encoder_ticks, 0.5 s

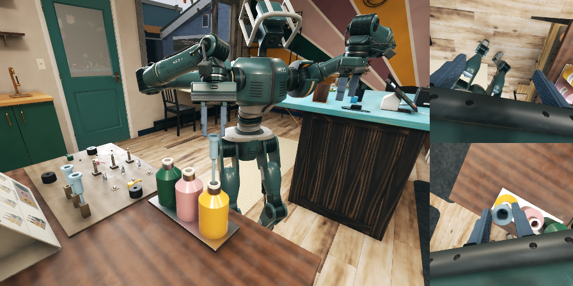R joints 94 65 -74 104 79 -94 -129, 503 -353 1132, 38 -9 -92, -25 -97 -1, 34. L joints 128 38 -101 104 -59 95 -88, 401 142 1194, 0 0 -100, 47 -88 0, 110. Torso joints 436. Base. Camera 984 -482 1307, -89 25 -38, 26 97 2
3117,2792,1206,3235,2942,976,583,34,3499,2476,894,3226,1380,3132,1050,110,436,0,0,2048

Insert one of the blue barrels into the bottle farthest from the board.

3034,2827,1136,3278,2877,1106,619,0,3500,2476,895,3224,1382,3134,1049,110,435,0,0,2048
